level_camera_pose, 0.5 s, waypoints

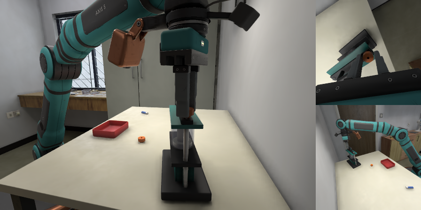R 50 68 283, 0 100 0, -46 0 -89, 30. Camera 1090, 0 22 98, 100 2 0
R512517321500600500454500411030

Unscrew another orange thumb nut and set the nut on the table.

R513517321500600500472500404016
